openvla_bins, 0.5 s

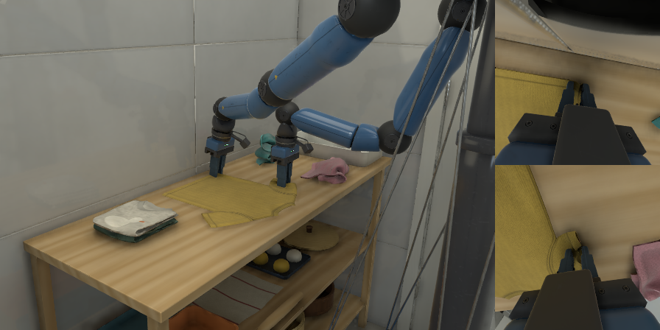R 117 54 1497, -3 95 32, 58 -24 78, 18. L -105 23 1572, -16 90 40, 58 -24 78, 17. Base. Camera 526, 2 -95 -31

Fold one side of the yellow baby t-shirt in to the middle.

125 130 124 127 128 128 13 126 129 125 129 128 129 13 128 128 128
